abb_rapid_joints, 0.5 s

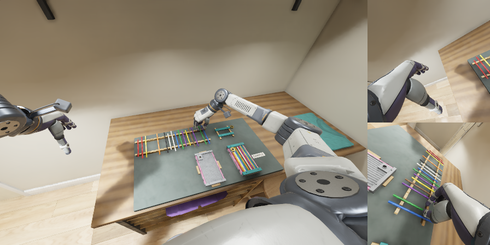R joints 45 56 -49 77 102 -71 -70, 548 -337 858, -1 1 -100, 25 97 1, 1, tips 15 35 124, 16 59 126, 6 44 74, -10 41 66, -22 39 60. L joints 89 54 -80 118 61 -82 64, 546 201 1069, 0 0 -100, -100 0 0, 96, tips 15 12 123, 21 -106 124, 4 -106 125, -13 -107 122, -28 -104 102. Torso joints 716. Base. Camera 125 -34 1429, 64 -30 -71, -42 -91 0
T_ROB_R: MoveAbsJ [45.1,56.0,-49.2,77.1,102.0,-70.9,-69.7], vmax, fine, tool0;
T_ROB_R: g_MoveTo 1.4;
T_ROB_R: Set_thumb [14.8,34.9,124.1];
T_ROB_R: Set_index [15.9,58.7,125.5];
T_ROB_R: Set_middle [6.4,43.8,74.2];
T_ROB_R: Set_ring [-10.3,40.7,65.7];
T_ROB_R: Set_little [-21.7,39.3,59.5];
T_ROB_L: MoveAbsJ [88.6,54.5,-79.6,118.1,60.6,-81.8,63.7], vmax, fine, tool0;
T_ROB_L: g_MoveTo 96.0;
T_ROB_L: Set_thumb [15.1,12.0,123.1];
T_ROB_L: Set_index [21.1,-105.6,124.2];
T_ROB_L: Set_middle [4.0,-106.2,125.3];
T_ROB_L: Set_ring [-12.5,-106.9,121.5];
T_ROB_L: Set_little [-28.1,-104.4,102.2];
Set_torso [716.1];
Set_base [0.0,0.0,0.0];

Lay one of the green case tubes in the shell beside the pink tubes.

T_ROB_R: MoveAbsJ [44.5,55.6,-49.3,76.2,101.6,-70.1,-70.6], vmax, fine, tool0;
T_ROB_R: Set_thumb [14.6,34.4,124.0];
T_ROB_R: Set_index [15.8,58.6,125.5];
T_ROB_R: Set_middle [6.4,43.8,74.3];
T_ROB_R: Set_little [-21.4,39.3,59.7];
Set_base [0.0,-0.1,0.0];
